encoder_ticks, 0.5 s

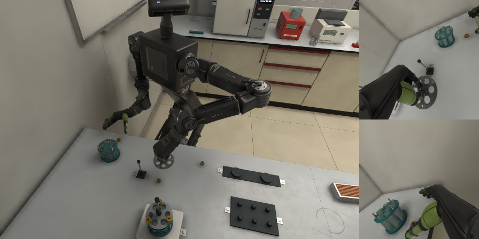R joints -5 9 -53 115 -67 -65 136, 413 -6 56, 79 48 -37, 56 -81 16, 96, tips 15 -12 123, 21 106 124, 4 106 125, -13 107 122, -28 104 102. L joints 23 94 -35 125 74 -43 19, 392 347 113, -1 0 -100, -94 35 1, 1, tips 15 -35 124, 16 -58 125, 7 -45 63, -10 -43 56, -22 -42 51. Torso joints 451. Base. Camera 726 740 824, -54 -49 -69, -68 73 1
1994,2151,1447,3357,1280,1306,3600,96,15,-12,123,21,106,124,4,106,125,-13,107,122,-28,104,102,2308,3114,1645,3469,2892,1563,2265,1,15,-35,124,16,-58,125,7,-45,63,-10,-43,56,-22,-42,51,451,0,0,2048

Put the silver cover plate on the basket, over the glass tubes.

1993,2151,1447,3358,1280,1307,3601,96,15,-12,123,21,106,124,4,106,125,-13,107,122,-28,104,102,2559,2691,1611,3362,2874,1220,2068,0,18,-51,119,19,-42,119,7,-44,63,-10,-43,56,-21,-41,52,451,0,0,2048
